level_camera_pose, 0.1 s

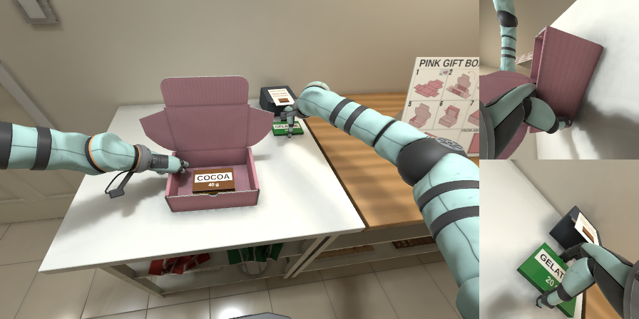R 186 452 576, -1 100 1, -10 -1 99, 75, tips 13 -3 104, 17 82 106, 3 87 105. L -166 439 352, 2 86 50, -100 6 -6, 5, tips 13 -28 104, 18 -45 105, 4 -46 104. Base. Head -8 38. Camera 1323, 2 74 67, 100 -2 0
R546613394499600501490499599075t500500500i500500500m500500500 L458610338502586550400506494005t500500500i500500500m500500500 B500500500 E500500

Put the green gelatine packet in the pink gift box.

R547613394499600500490500599053t500504500i500495499m500489501 L459610338502586550400506494000t502488496i499509496m500501499
